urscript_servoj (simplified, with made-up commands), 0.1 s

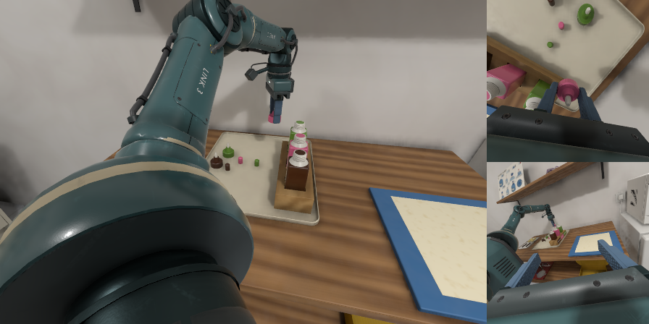R joints 18 38 40 123 -59 91 -19, 337 -280 266, 36 93 -7, 93 -37 -7, 110. L joints -41 136 -3 50 -30 79 129, 469 601 145, 1 1 -100, 37 93 2, 39. Torso joints 237. Base. Head 61 34. Camera 72 78 405, 40 73 -56, 88 -48 0
right: servoj([0.3059, 0.6574, 0.7021, 2.1454, -1.0231, 1.5863, -0.3267])
right: rq_move(0)
left: servoj([-0.7118, 2.3735, -0.0546, 0.8754, -0.5270, 1.3812, 2.2592])
left: rq_move(165)
set_torso([0.237])
set_base([0.000, 0.000, 0.0000])
set_head([1.0728, 0.5891])

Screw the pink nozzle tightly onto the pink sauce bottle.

right: servoj([0.3085, 0.6600, 0.7014, 2.1449, -1.0224, 1.5852, -0.3241])
left: servoj([-0.5312, 2.3795, 0.0166, 1.0695, -0.6560, 1.4281, 2.3141])
left: rq_move(173)
set_torso([0.236])
set_base([0.000, 0.000, 0.0003])
